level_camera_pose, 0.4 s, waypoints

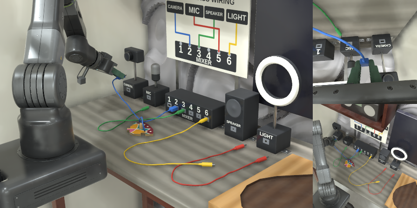R -161 541 1707, 59 60 54, -68 0 74, 18. Base. Camera 679, -1 36 93, 100 3 0
R460635677559560554432500574018 B500500500

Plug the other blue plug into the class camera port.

R450649690557565551434500575000
